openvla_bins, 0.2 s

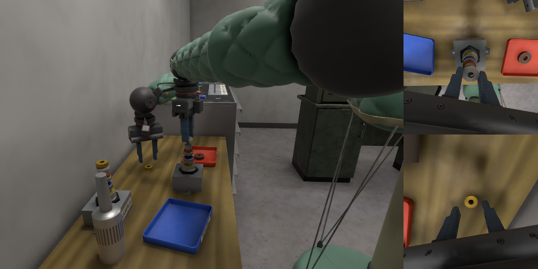R -194 83 846, -1 94 34, -89 15 -43, 41. L -43 4 716, 0 94 34, 30 -33 90, 28. Camera 414, 1 -94 -34

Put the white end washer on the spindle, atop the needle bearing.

129 127 128 128 128 128 95 128 133 130 128 128 128 1
